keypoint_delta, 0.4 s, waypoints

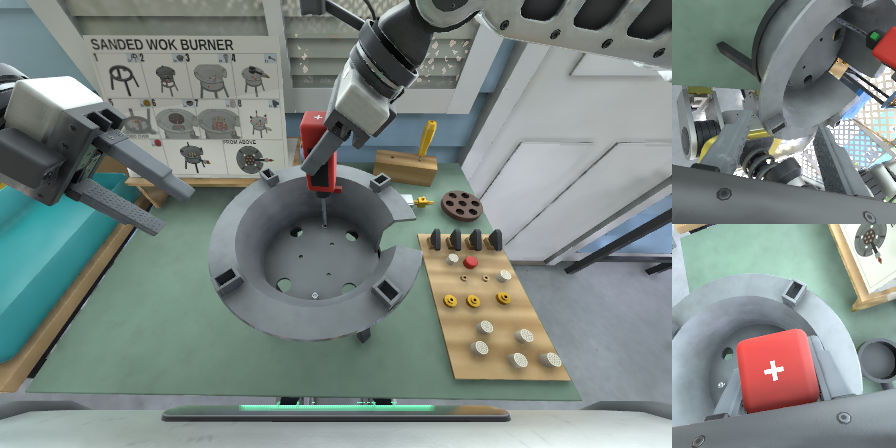R -31 189 273, -57 82 6, 10 0 99, 42. L -198 192 174, 65 74 -16, 76 -61 22, 58. Base. Head 0 52. Camera 496, 0 79 62, 100 0 0

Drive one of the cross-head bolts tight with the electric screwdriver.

R500508500503501512501500491 L502500501497503498496501499 B500500500 E501499
